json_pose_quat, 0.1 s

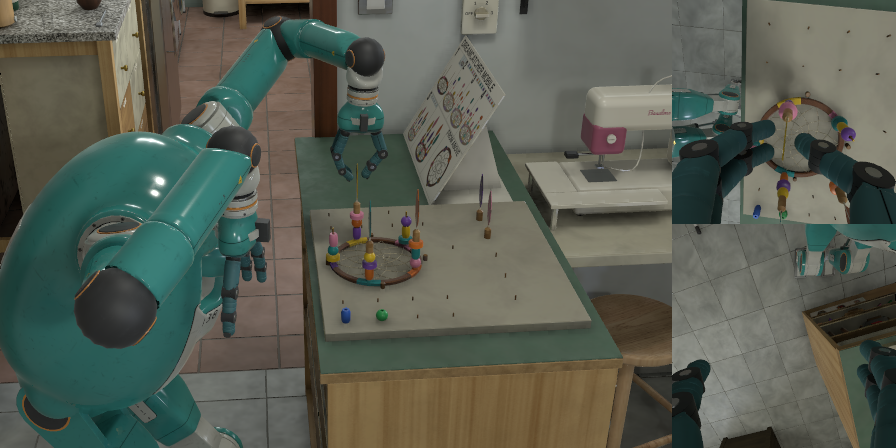R 262 -238 1055, 0 0 -100, 0 100 0, 126, tips 0 -75 146, 12 74 147, -12 74 147. L 348 317 1012, -6 -2 -100, 95 30 -6, 17, tips 0 18 145, 12 -16 146, -12 -16 146. Base. Camera 610 -1412 1826, -15 87 -47, 99 17 -1
{"right": {"position": [0.262, -0.238, 1.055], "rotation": [0.000, -0.001, -1.000, 0.000], "gripper": 0.126, "thumb": [0.000, -0.075, 0.146], "index": [0.012, 0.074, 0.147], "middle": [-0.012, 0.074, 0.147]}, "left": {"position": [0.348, 0.317, 1.012], "rotation": [0.018, -0.593, -0.805, 0.025], "gripper": 0.017, "thumb": [0.000, 0.018, 0.145], "index": [0.012, -0.016, 0.146], "middle": [-0.012, -0.016, 0.146]}, "base": [0.000, 0.000, 0.000]}

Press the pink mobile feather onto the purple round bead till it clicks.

{"left": {"position": [0.358, 0.319, 1.050], "rotation": [0.014, -0.596, -0.802, 0.021], "gripper": 0.027, "thumb": [0.000, 0.022, 0.146], "index": [0.012, -0.021, 0.146], "middle": [-0.012, -0.022, 0.147]}}
